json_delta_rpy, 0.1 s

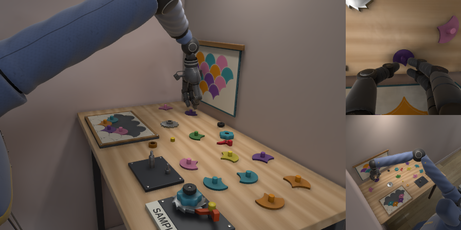R 926 107 51, 13 4 -99, 16 99 6, 18, tips 0 -21 176, 15 20 178, -15 20 178. Base. Camera 224 -878 395, 49 81 -32, 86 -51 2

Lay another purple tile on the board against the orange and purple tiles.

{"arm": {"position": {"x": -0.1, "y": -0.5, "z": -6.2}, "grip": 0.10, "thumb": {"thumb_x": 0.0, "thumb_y": 1.2, "thumb_z": 0.1}, "index": {"index_x": 0.0, "index_y": -2.1, "index_z": 0.1}, "middle": {"middle_x": 0.0, "middle_y": -2.1, "middle_z": 0.0}}}
